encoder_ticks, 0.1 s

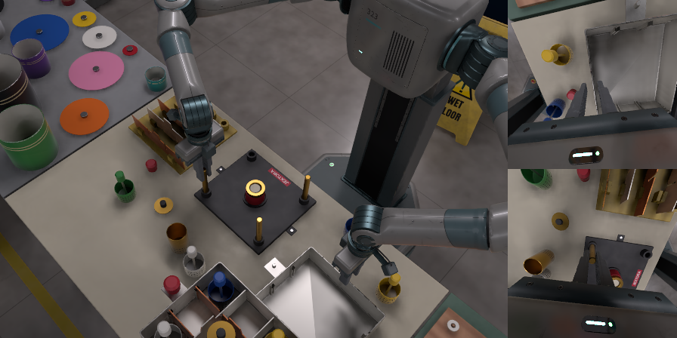R joints 85 37 -96 100 -96 81 -27, 614 -190 919, 1 0 -100, -100 -1 -1, 15. L joints 101 48 -122 111 -92 65 -31, 553 287 909, 0 0 -100, 100 -4 0, 27. Torso joints 756. Base. Camera 1089 481 2111, -40 -40 -82, -71 70 1
3012,2472,951,3182,953,2967,1739,15,3194,2595,662,3311,1005,2788,1698,27,756,0,0,2048

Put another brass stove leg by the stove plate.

3000,2469,946,3173,945,2959,1735,7,3194,2593,662,3308,1007,2789,1696,27,755,0,0,2048
